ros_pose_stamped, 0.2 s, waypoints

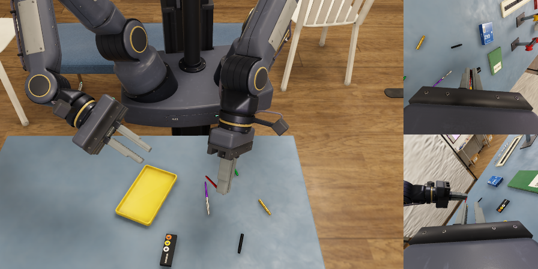R 487 -163 205, 56 75 -35, 53 -65 -55, 16. L 543 -8 140, 51 -23 -83, 61 -58 54, 5. Camera 972 -117 750, -68 10 -72, 14 99 0
right_pose: {position: {x: 0.4869, y: -0.1631, z: 0.2052}, orientation: {x: -0.811, y: -0.126, z: -0.406, w: 0.402}}
right_gripper: {position: 0.0159}
left_pose: {position: {x: 0.5432, y: -0.0084, z: 0.1402}, orientation: {x: 0.868, y: 0.401, z: 0.190, w: 0.220}}
left_gripper: {position: 0.0046}

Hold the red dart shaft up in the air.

right_pose: {position: {x: 0.4970, y: -0.1080, z: 0.2003}, orientation: {x: -0.842, y: -0.043, z: -0.352, w: 0.406}}
left_pose: {position: {x: 0.5446, y: -0.0138, z: 0.1575}, orientation: {x: 0.822, y: 0.490, z: 0.153, w: 0.247}}
left_gripper: {position: 0.0000}
